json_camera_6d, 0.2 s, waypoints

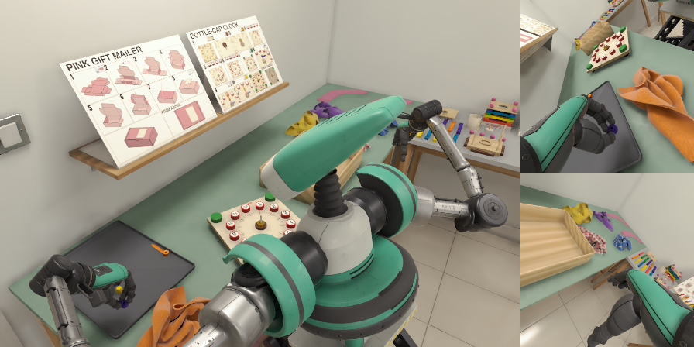R 498 -84 1258, -3 84 54, 11 -54 84, 96, tips 15 -12 123, 21 106 124, 4 106 125, -13 107 122, -28 104 102. L -341 314 867, 1 83 56, -51 49 -71, 7, tips 14 -35 124, 25 -60 126, 6 -53 124, -10 -40 59, -21 -40 53. Base. Camera 824, 1 -84 -55
{"right": {"position": [0.498, -0.084, 1.258], "rotation": [-0.993, -0.083, 0.081, 0.113, -0.538, 0.835], "gripper": 0.096, "thumb": [0.015, -0.012, 0.123], "index": [0.021, 0.106, 0.124], "middle": [0.004, 0.106, 0.125], "ring": [-0.013, 0.107, 0.122], "little": [-0.028, 0.104, 0.102]}, "left": {"position": [-0.341, 0.314, 0.867], "rotation": [0.859, 0.285, -0.425, -0.511, 0.488, -0.708], "gripper": 0.007, "thumb": [0.014, -0.035, 0.124], "index": [0.025, -0.060, 0.126], "middle": [0.006, -0.053, 0.124], "ring": [-0.010, -0.040, 0.059], "little": [-0.021, -0.040, 0.053]}, "base": [0.000, 0.000, 0.000]}

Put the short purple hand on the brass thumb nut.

{"right": {"position": [0.498, -0.084, 1.259], "rotation": [-0.993, -0.083, 0.081, 0.113, -0.538, 0.835], "gripper": 0.096, "thumb": [0.015, -0.012, 0.123], "index": [0.021, 0.106, 0.124], "middle": [0.004, 0.106, 0.125], "ring": [-0.013, 0.107, 0.122], "little": [-0.028, 0.104, 0.102]}, "left": {"position": [-0.313, 0.265, 0.868], "rotation": [0.695, 0.396, -0.600, -0.719, 0.397, -0.570], "gripper": 0.000, "thumb": [0.017, -0.047, 0.120], "index": [0.022, -0.051, 0.123], "middle": [0.006, -0.052, 0.123], "ring": [-0.010, -0.040, 0.058], "little": [-0.021, -0.041, 0.052]}, "base": [0.000, 0.000, 0.000]}
